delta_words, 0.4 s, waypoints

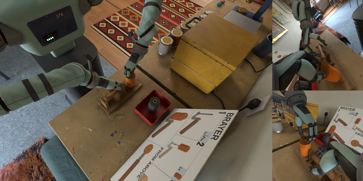R -83 543 338, 14 84 52, 92 9 -39, 39, tips 13 13 105, 18 65 105, 4 66 105. L -5 526 382, 1 100 1, 52 -1 85, 19, tips 13 -23 104, 18 -56 106, 3 -53 104. Base. Camera 644, 3 88 48, 100 -4 0

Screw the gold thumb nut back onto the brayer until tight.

R near 1 tipaway 0 close 1t500500500i500500500m500500500 L left 1 near 1 cw 45 tipleft 1 close 14t500493499i499505499m500501500
